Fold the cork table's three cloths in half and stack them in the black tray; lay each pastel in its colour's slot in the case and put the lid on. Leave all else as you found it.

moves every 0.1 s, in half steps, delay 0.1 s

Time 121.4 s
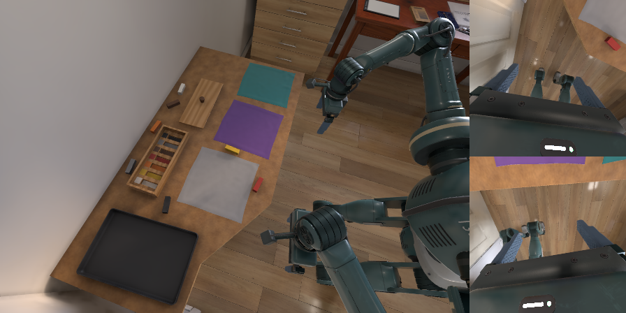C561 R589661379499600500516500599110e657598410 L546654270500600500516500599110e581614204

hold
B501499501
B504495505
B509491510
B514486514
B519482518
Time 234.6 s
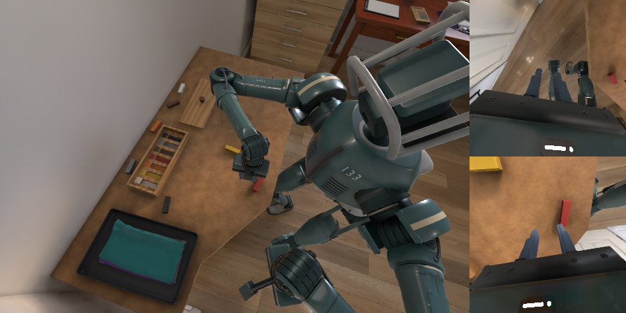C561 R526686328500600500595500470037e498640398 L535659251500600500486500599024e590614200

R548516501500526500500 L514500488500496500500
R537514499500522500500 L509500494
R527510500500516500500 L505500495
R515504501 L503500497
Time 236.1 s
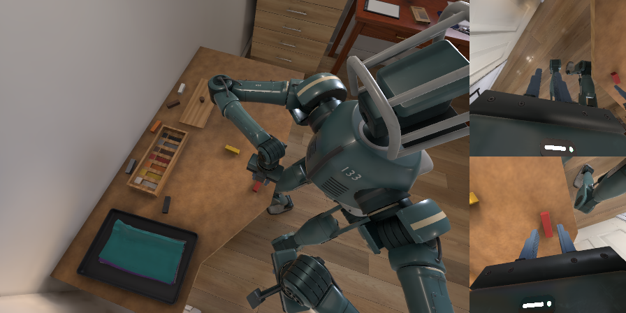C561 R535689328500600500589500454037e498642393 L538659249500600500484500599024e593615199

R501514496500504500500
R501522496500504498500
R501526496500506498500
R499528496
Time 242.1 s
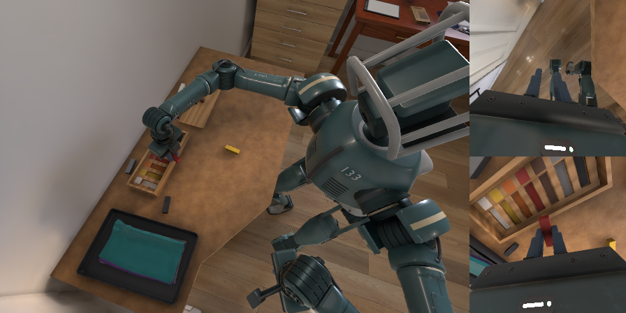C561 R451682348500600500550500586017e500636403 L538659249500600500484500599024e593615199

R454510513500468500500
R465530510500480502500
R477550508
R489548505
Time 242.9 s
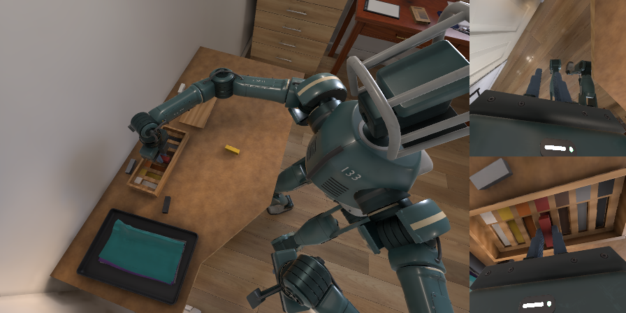C561 R440693351500600500533500594017e499640399 L538659249500600500484500599024e593615199

hold
R500502500
R499506502
R497508505
R497508503
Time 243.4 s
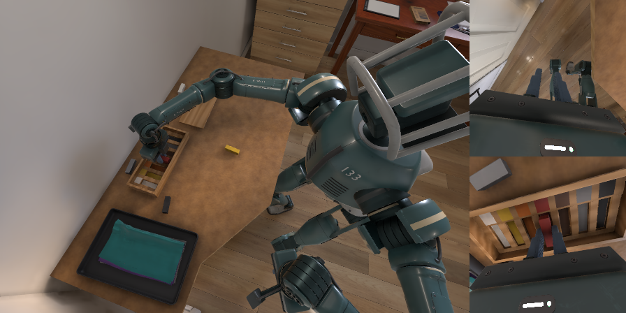C561 R440694352500600500533500594017e499641399 L538659249500600500484500599024e593615199

R498508500
R500506500
R500506500
R500506500
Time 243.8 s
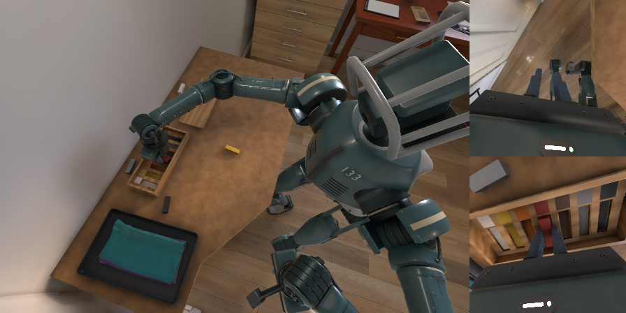C561 R440696352500600500533500594017e499641399 L538659249500600500484500599024e593615199

R500506500500500498500
R500504500
R502504500
R502506500
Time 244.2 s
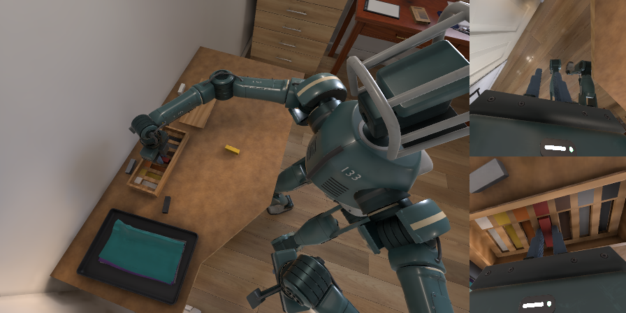C561 R440697352500600500533500594017e499642398 L538659249500600500484500599024e593615199

R500500500
hold
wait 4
R500500498500500500508
hold
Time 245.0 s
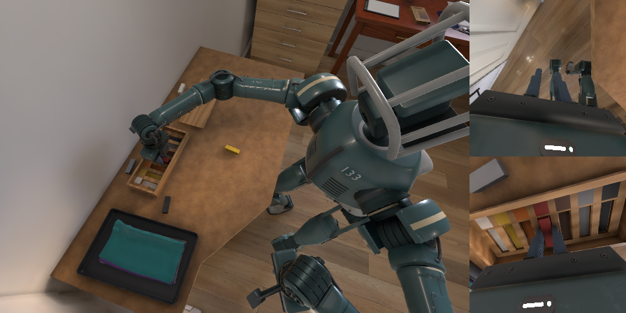C561 R440697352500600500533500594017e499642398 L538659249500600500484500599024e593615199

hold
hold
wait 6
R502500501
hold
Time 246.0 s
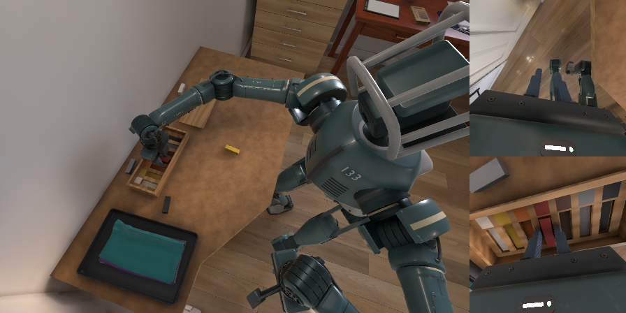C561 R440697352500600500533500594025e499642398 L538659249500600500484500599024e593615199

hold
hold
R500488500
R500472500500500500506
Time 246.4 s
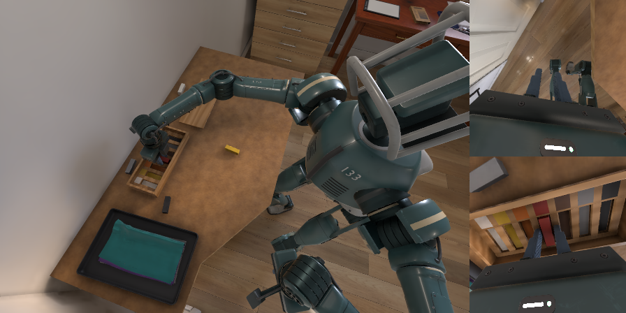C561 R440696352501600500533500594025e499641399 L538659249500600500484500599024e593615199

R506456501
R515448503500500500505
R528458506
R543474508500502500500
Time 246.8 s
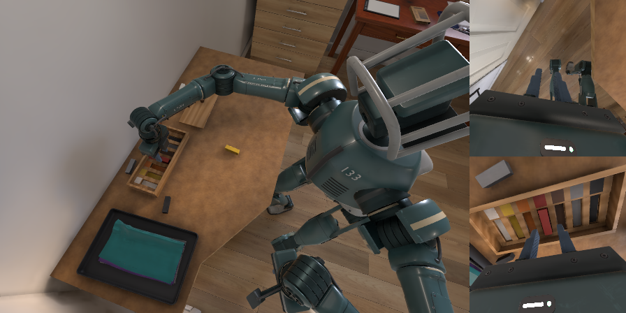C561 R444686352500600500533500594036e499638402 L538659249500600500484500599024e593615199

R554488510
R559496513500502500500
R565502513500504498500
R571502514500504498500
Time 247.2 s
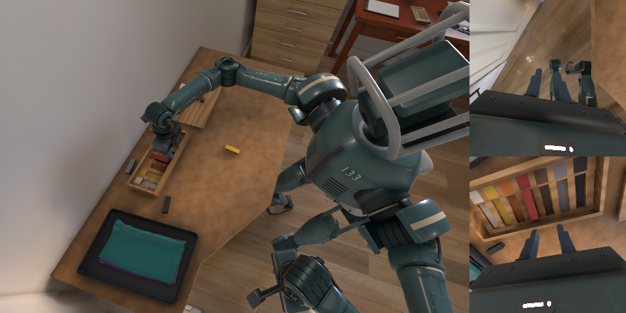C561 R456685355500600500535500594036e503638413 L538659249500600500484500599024e593615199

R576500515
R578500516500502500500
R580500518500504498500
R580500518500504498500
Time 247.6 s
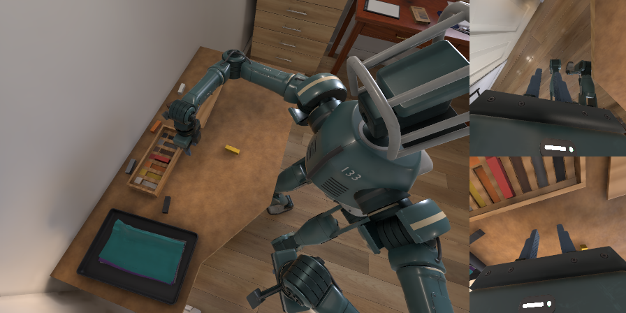C561 R474685359500600500537500593036e510638424 L538659249500600500484500599024e593615199

R580502516
R578502516500502498500
R576500515500504498500
R571500514500504500500
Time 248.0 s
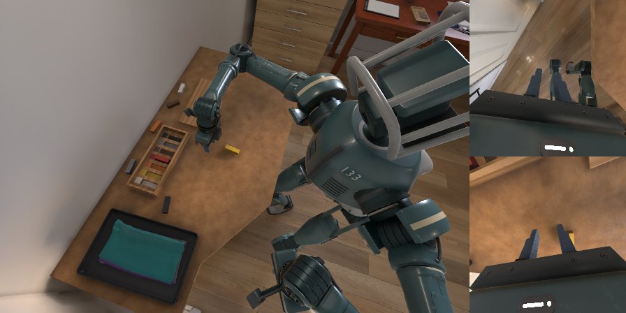C561 R491685362500600500539500592036e516638433 L538659249500600500484500599024e593615199

R567502513
R561504512500502498500
R556518509
R549532507
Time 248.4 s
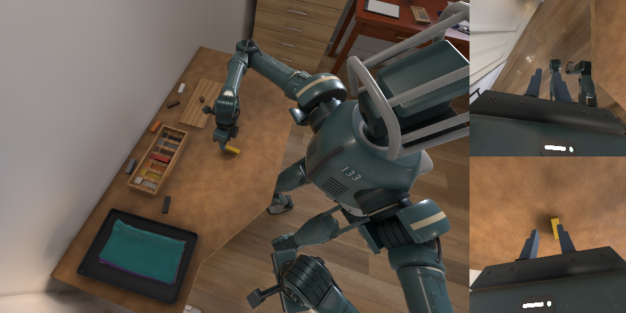C561 R505687365500600500541501591036e522639438 L538659249500600500484500599024e593615199

R534546504
R517552502e505504503
R506544501e502504501
R500530500500502500500
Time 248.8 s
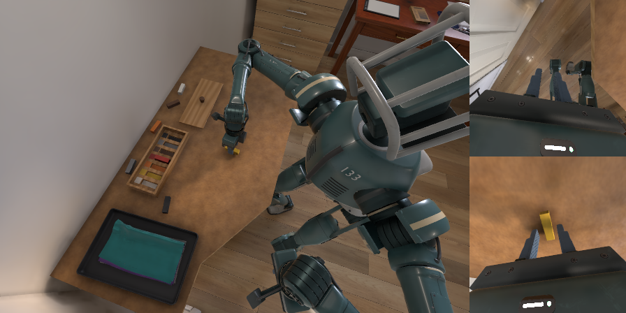C561 R509697365500600500541500591036e523640439 L538659249500600500484500599024e593616199

R500518500
R500506500
hold
hold
R500500500500500500497
